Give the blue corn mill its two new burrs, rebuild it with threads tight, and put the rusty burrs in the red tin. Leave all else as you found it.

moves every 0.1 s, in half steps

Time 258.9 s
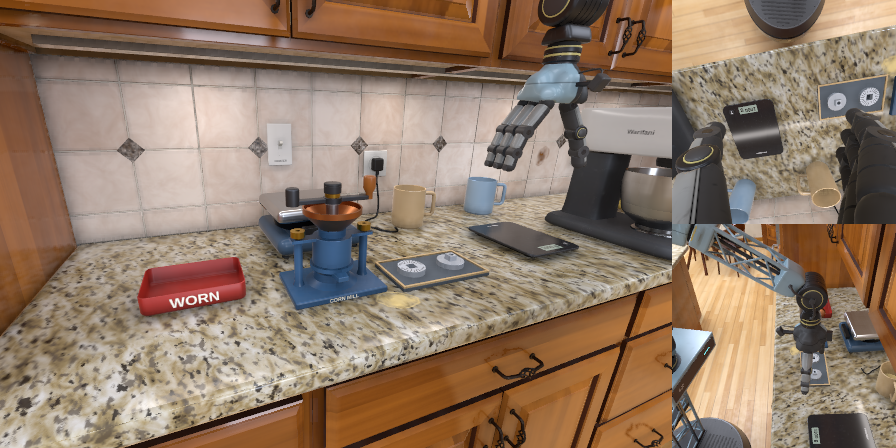C518 R601522423500600500401500483152t500408676i530590678m500590678r470590678e635398327

hold
Ri500503499r500503499
Ri500513494r500513494
Ri500520490r500520490
Ri500528483r500528483
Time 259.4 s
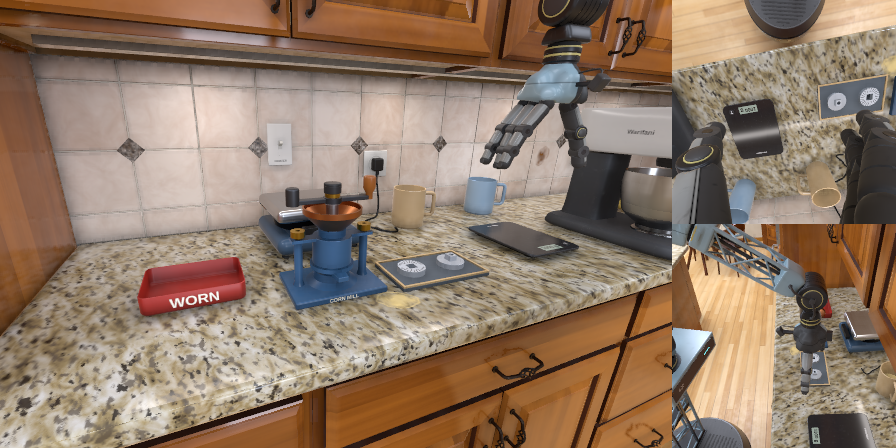C518 R601522423500600500401500483152t500408676i530605671m500590678r470605671e635398327

Ri500522485r500522485
Ri500512491r500512491
Ri500506494r500506494
hold
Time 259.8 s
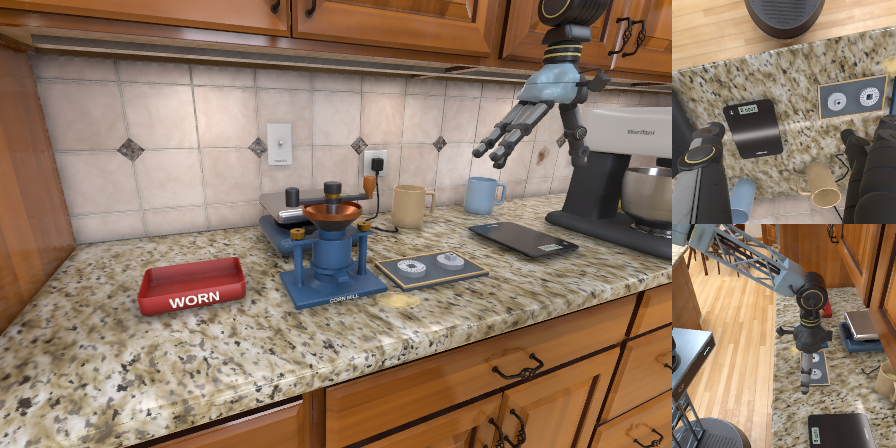C518 R601522423500600500401500483152t500407676i530621660m500590678r470621660e635398327

hold
R489502497500504500500t500504500m500497500
R472504492500508500500t500507500m500493500
R448508488500516500500t500510500m500490500
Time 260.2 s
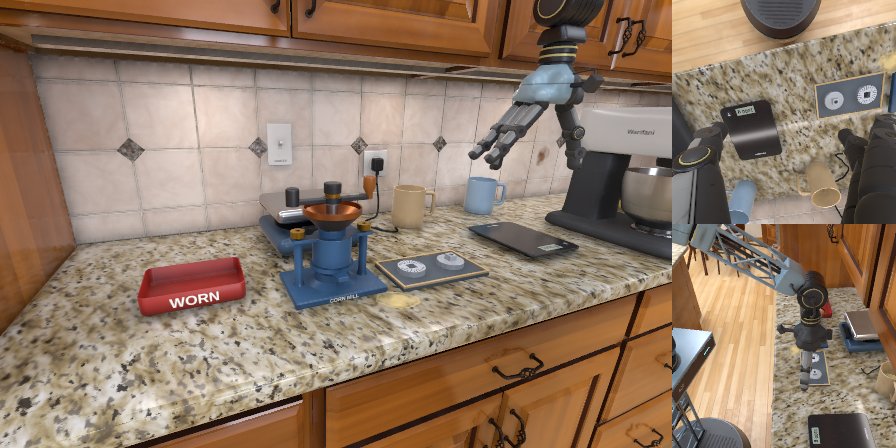C518 R598523422500600500401500488149t500413676i530619662m500585679r470619662e635398327

R425510483500526500500t500511500m500490500
R405516479501540502500t500510499m500491499
R387520478501552502500t500501501i500505496m500495501r500505496
R379522477501558502500t500512503i500502498m500476503r500502498
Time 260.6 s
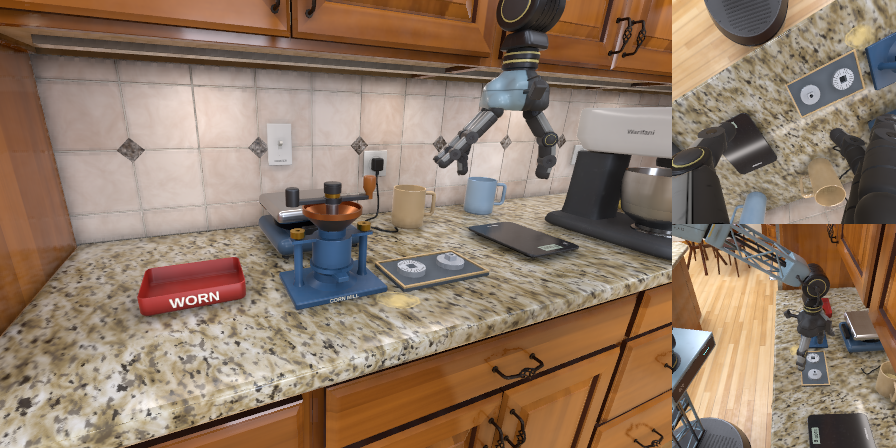C518 R577527418500600500402500519130t500421677i530620661m500574679r470620661e628399330

R379522479501560502500t500497500i500505495m500499500r500505495
R383522478501560502500t500501498
R385520477501562502500t500499498m500508498
R382520476501562504500t500510501i500503497m500484500r500503497
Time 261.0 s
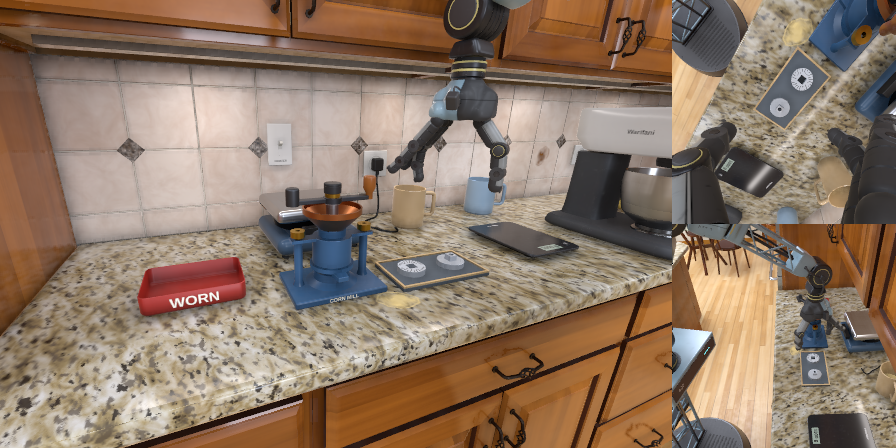C518 R552531413500600500421500561125t500423676i530619662m500571679r470619662e616402335

R379518471501562504500t500501499i500506495m500502499r500506495
R375516468503560501500t500500499i500503497r500503497
R374514464503554501500
R375512461501544502500i500503497r500503497
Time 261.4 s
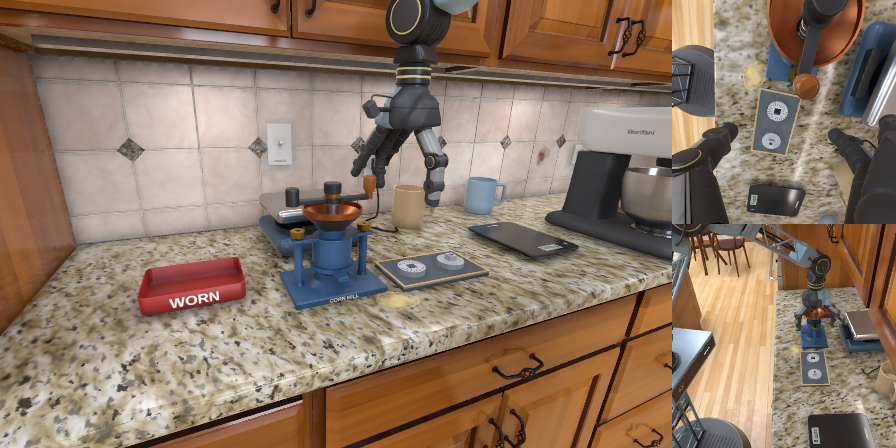C518 R526535406500600502452498588124t500425676i530621660m500572678r470621660e601406337

R377510459501526502500
R382508457501510502500
R394504459
R412502464
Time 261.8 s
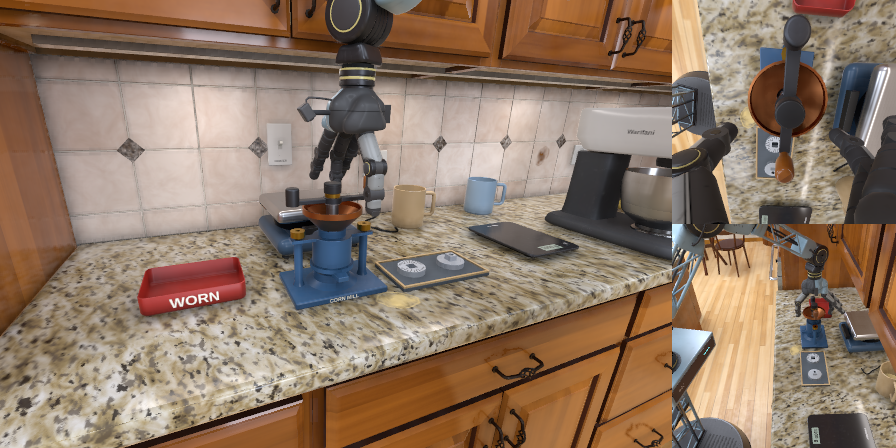C518 R502536397500600502460498591125t500425676i530624657m500573678r470624657e587411338

R434502473
R456502481
R478500490
hold
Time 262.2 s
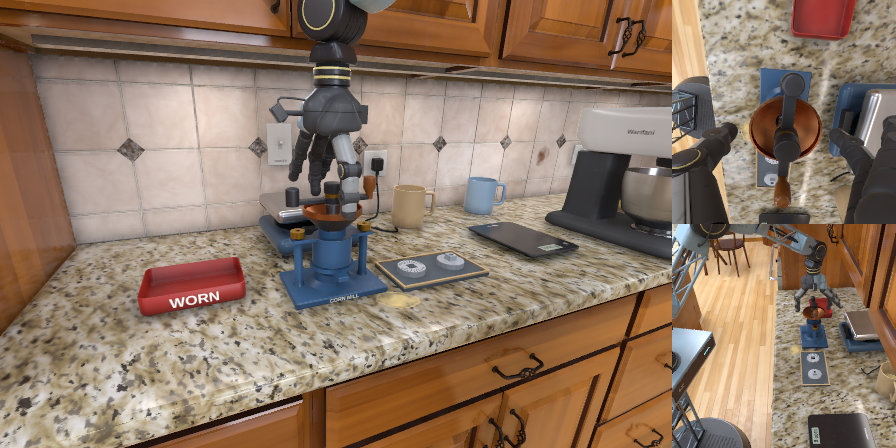C518 R494536394500600502459498591125t500425676i530624657m500573678r470624657e582414338

hold
R506510506500502500500
R511520513500504500500
R508524512
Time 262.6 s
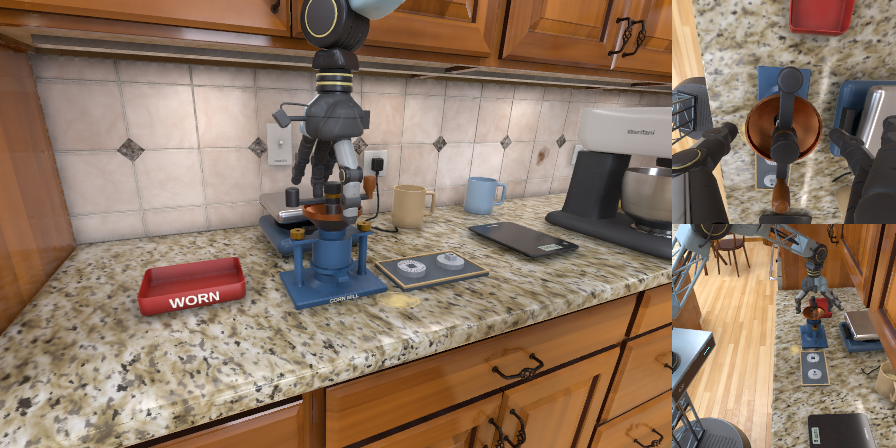C518 R495538395500600502461498592125t500424676i530624657m500573678r470624657e581415339

R504522505
hold
hold
hold
R502500499
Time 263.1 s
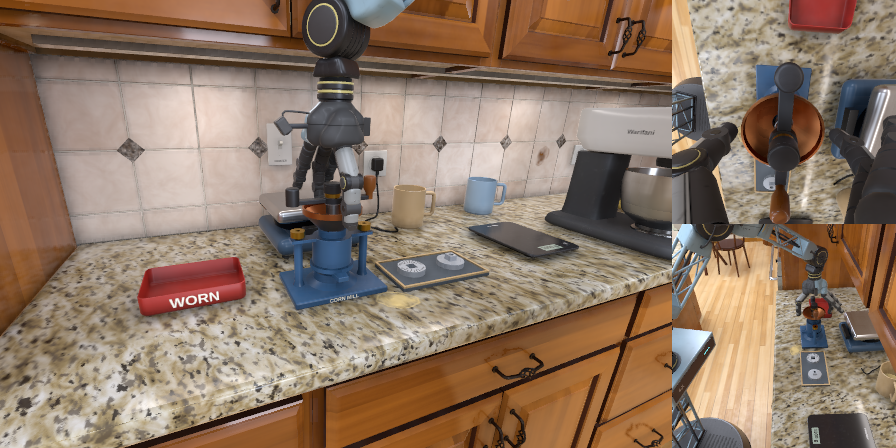C518 R495541396499600502461498592125t500424676i530624657m500573678r470624657e581415340

Rt500504500m500498500
Rt500508500m500494500
Rt500510500m500491500
Rt500510500m500489500
